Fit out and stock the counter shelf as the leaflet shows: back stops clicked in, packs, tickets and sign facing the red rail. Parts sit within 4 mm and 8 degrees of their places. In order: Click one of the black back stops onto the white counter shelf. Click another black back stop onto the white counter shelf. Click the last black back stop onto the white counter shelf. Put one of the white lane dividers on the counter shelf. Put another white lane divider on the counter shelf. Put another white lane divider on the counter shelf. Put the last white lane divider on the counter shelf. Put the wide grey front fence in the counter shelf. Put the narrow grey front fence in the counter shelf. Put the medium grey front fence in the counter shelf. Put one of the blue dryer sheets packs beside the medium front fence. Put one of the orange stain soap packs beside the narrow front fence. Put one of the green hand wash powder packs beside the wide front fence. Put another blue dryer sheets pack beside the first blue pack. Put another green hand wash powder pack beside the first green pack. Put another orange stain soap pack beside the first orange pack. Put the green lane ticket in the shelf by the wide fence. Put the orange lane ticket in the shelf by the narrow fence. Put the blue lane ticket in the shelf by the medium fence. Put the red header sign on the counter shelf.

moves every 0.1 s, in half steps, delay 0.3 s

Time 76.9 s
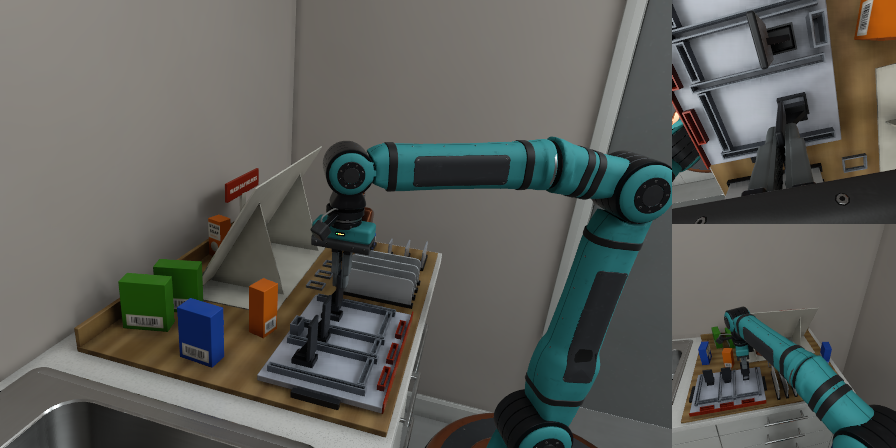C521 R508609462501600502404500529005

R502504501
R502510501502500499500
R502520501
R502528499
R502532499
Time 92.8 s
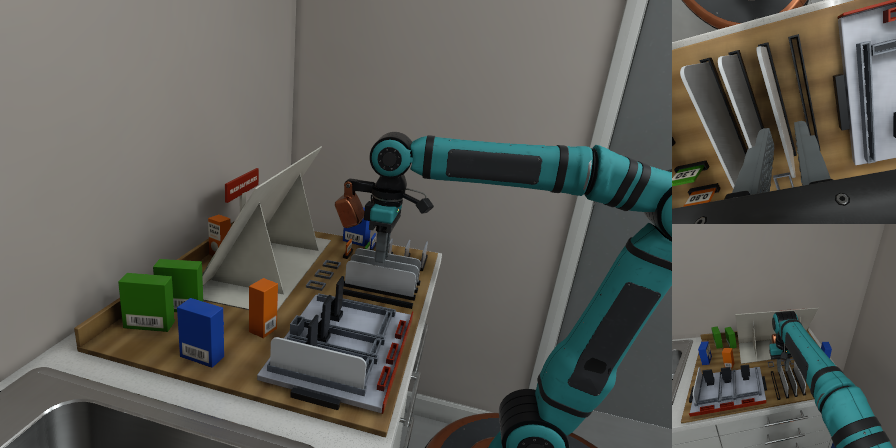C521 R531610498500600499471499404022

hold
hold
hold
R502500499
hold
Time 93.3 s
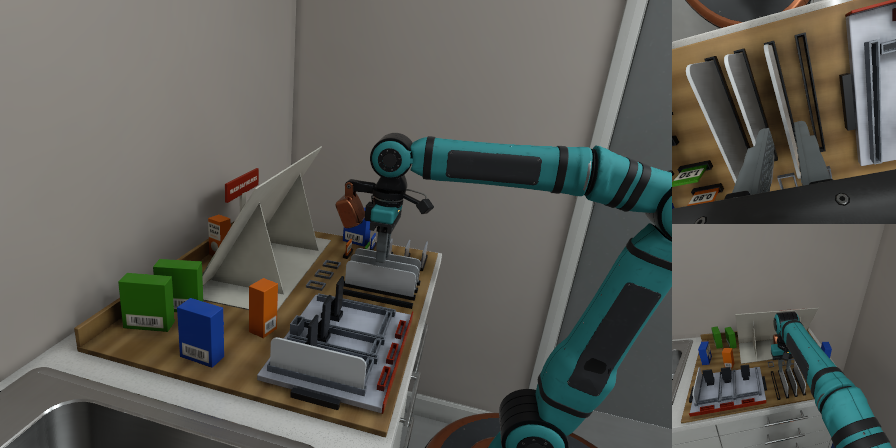C521 R532610498500600500471500404022

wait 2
R502500499
R501512497
R501528497
R501542497
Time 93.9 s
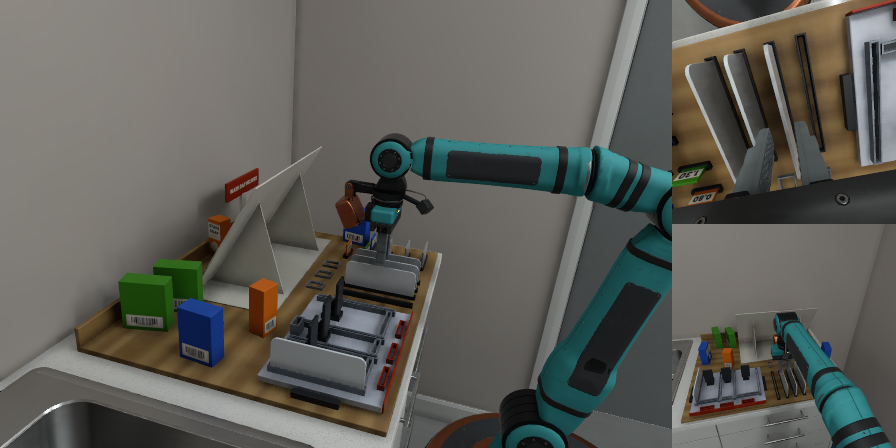C521 R532611498500600500471500404022

R502548499
R502542499
R503528501
hold
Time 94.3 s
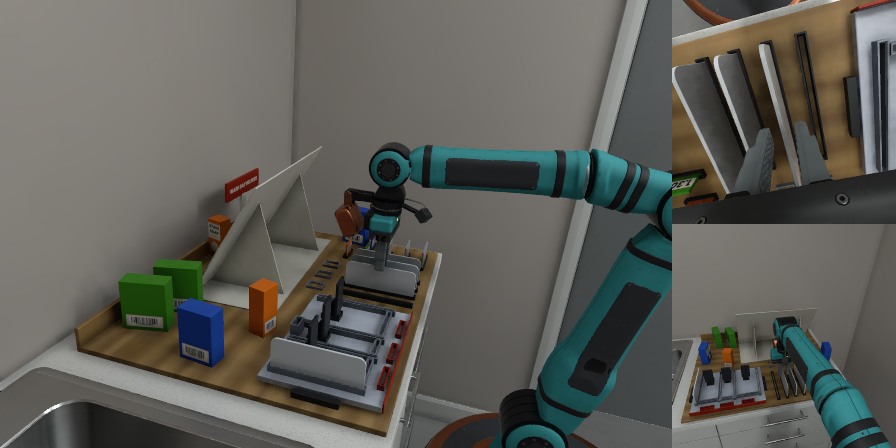C521 R532618498500600500471500404022

R502502499
hold
R500498500500500500478
hold
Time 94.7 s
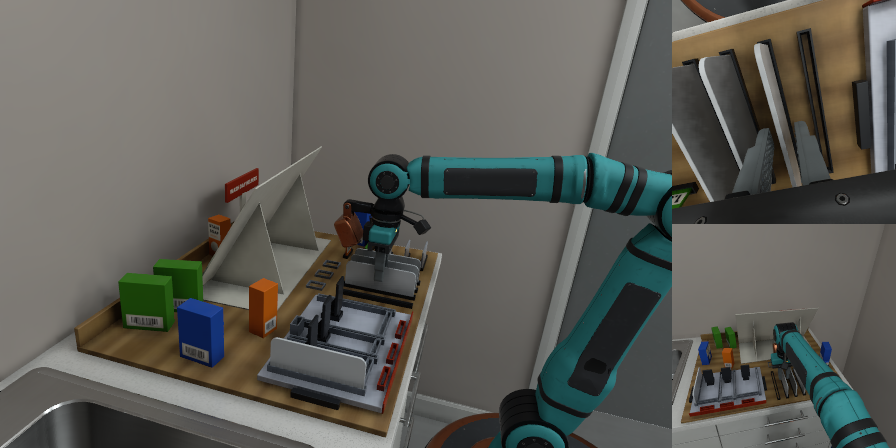C521 R532622498500600500471500404022

hold
hold
hold
hold
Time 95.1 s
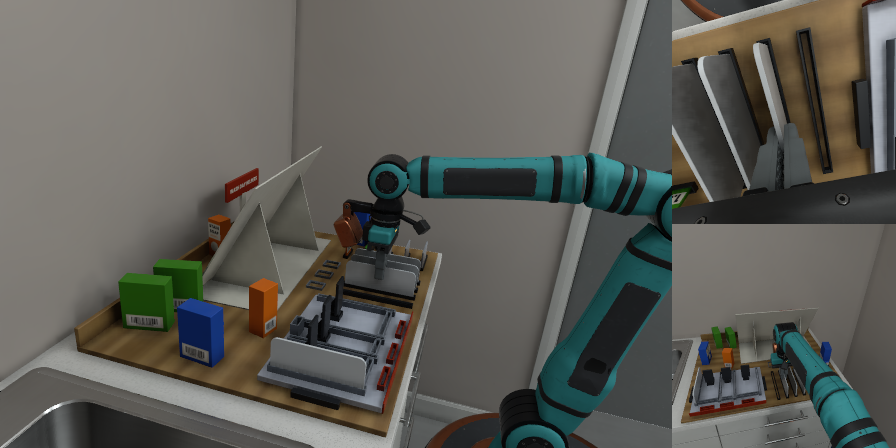C521 R531622498500600500471500404003

R502482499
R503462495
R498432480
R491412459
R478406429
R467414408
R459424395
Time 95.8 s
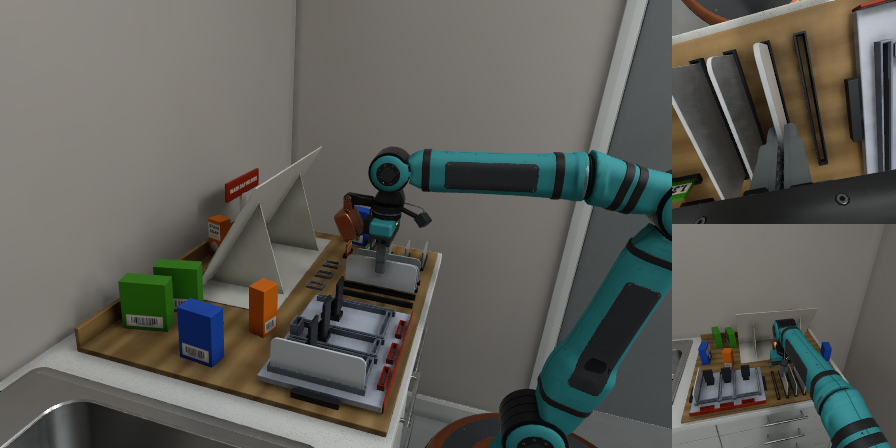C521 R531613496500600500470500404003

R452430393
R450432392
R449434388
R448438386
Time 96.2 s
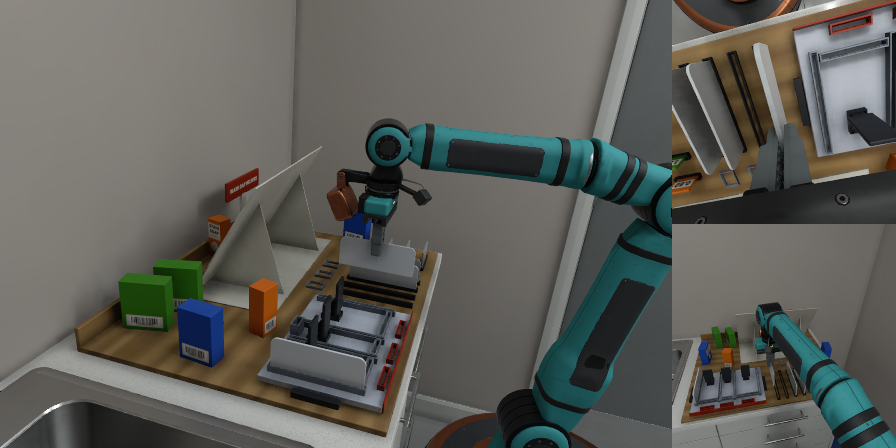C521 R525598479500600501471501404003

R448446384
R449462384
R454484386
R466530404
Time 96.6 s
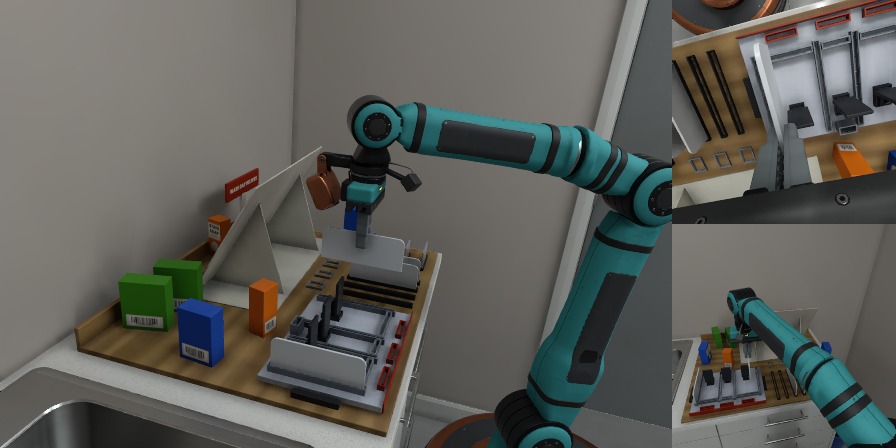C521 R515586458500600501471501404003

R477574425
R488604454
R494612475
R499600490
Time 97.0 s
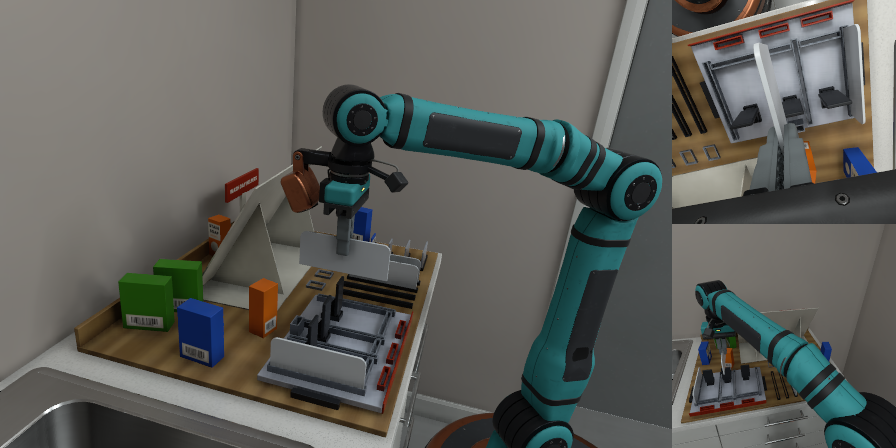C521 R507586439500600501471501404003

R501580496
R502556499
R503534501
R503516501
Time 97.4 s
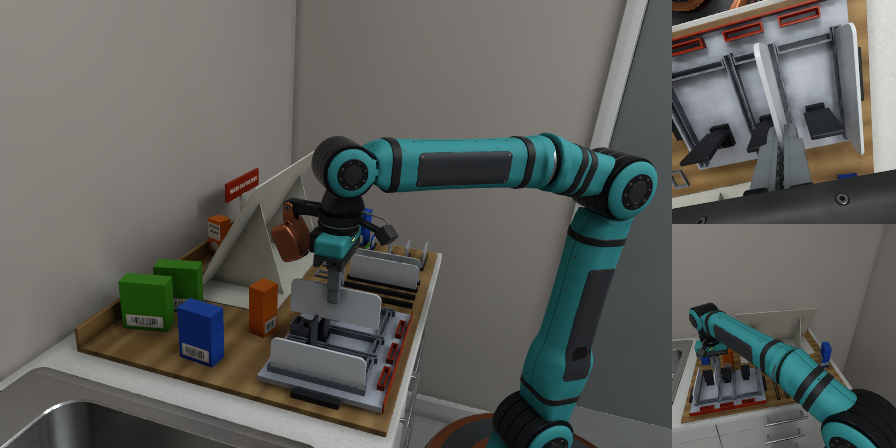C521 R505606434500600500471500404003

hold
hold
hold
R503504501
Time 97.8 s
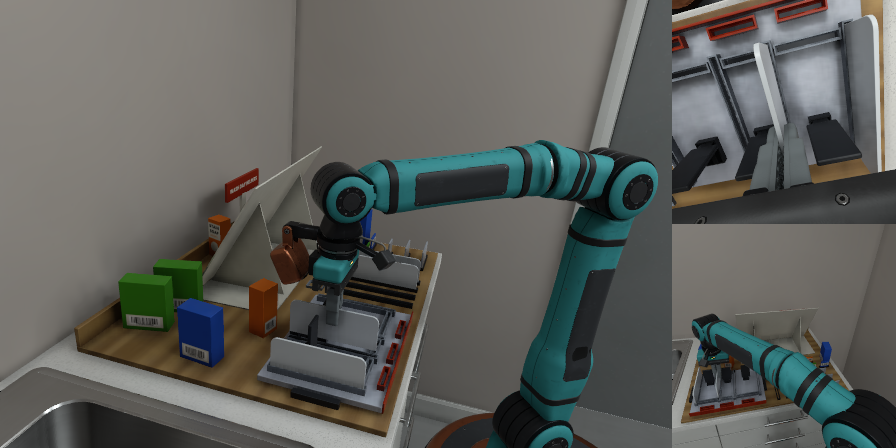C521 R505612434500600500471500404003

R503512501
R503522501500498500500
R503524501
R502520501
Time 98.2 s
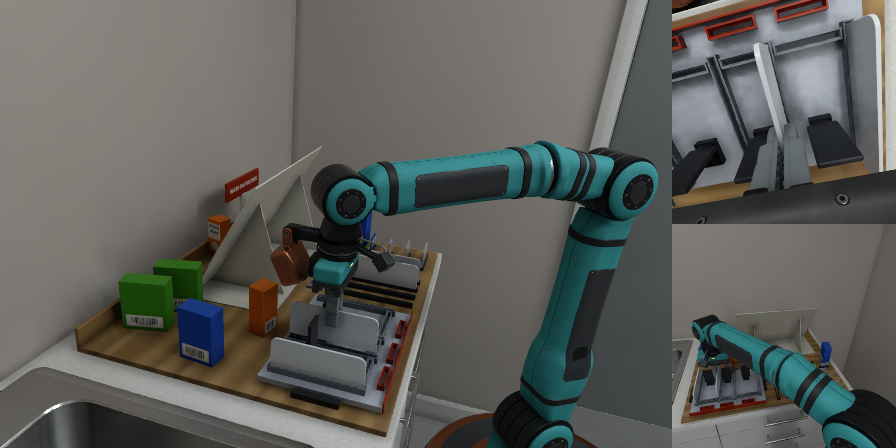C521 R505613434500600500471500404003

R502512501
hold
R502500501
hold
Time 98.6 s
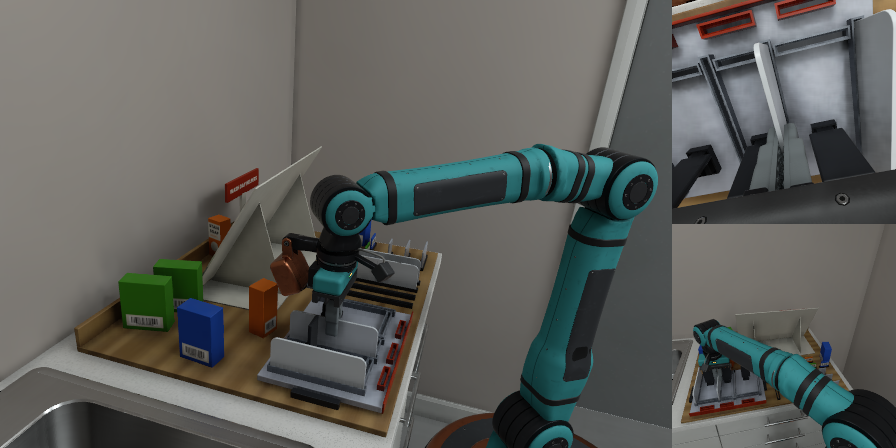C521 R505618434500600500471500404003

hold
R500498500500500500515
hold
hold
hold
